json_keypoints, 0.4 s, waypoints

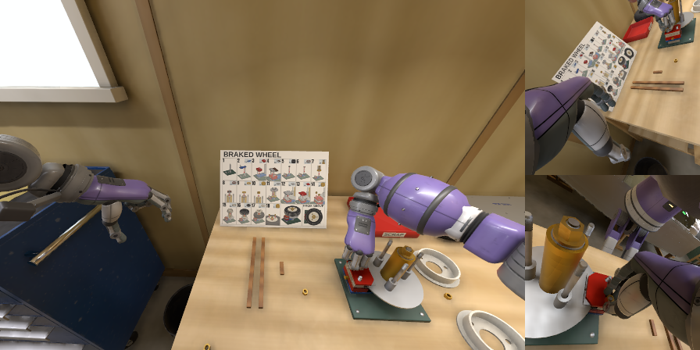R 443 -246 916, 0 0 -100, -93 37 0, 9, tips 15 35 125, 24 60 126, 6 59 126, -10 40 66. L 422 270 1067, 0 0 -100, -70 71 0, 75, tips 15 -2 125, 24 -92 126, 7 -92 126, -10 -40 66. Base. Head 1 33. Camera 159 2 1374, 84 2 -54, 2 -100 0
{"right": {"points": [442.6, -246.4, 1035.6, 456.5, -251.5, 915.7, 429.2, -240.5, 915.6], "thumb": [14.9, 35.0, 124.7], "index": [24.2, 59.6, 125.9], "middle": [6.4, 59.2, 125.9], "ring": [-9.9, 40.4, 65.7]}, "left": {"points": [421.7, 270.6, 1187.4, 388.7, 304.0, 1067.3, 455.1, 236.8, 1067.5], "thumb": [15.4, -2.1, 124.5], "index": [24.2, -91.7, 125.7], "middle": [6.5, -91.6, 125.6], "ring": [-9.8, -40.0, 65.7]}, "base": [0.0, 0.0, 0.000], "head": [0.020, 0.573]}

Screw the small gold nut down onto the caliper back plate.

{"right": {"points": [442.5, -247.3, 1034.8, 451.4, -252.0, 914.8, 434.3, -241.7, 914.8], "thumb": [15.8, 43.9, 122.1], "index": [22.9, 52.7, 124.1], "middle": [6.0, 53.9, 124.2], "ring": [-9.9, 40.4, 64.9]}, "left": {"points": [421.7, 270.4, 1187.5, 388.7, 303.8, 1067.4, 455.0, 236.8, 1067.6], "index": [24.2, -91.8, 125.7], "middle": [6.5, -91.8, 125.6], "ring": [-9.8, -40.1, 65.1]}, "base": [0.0, -0.2, 0.000], "head": [0.022, 0.570]}
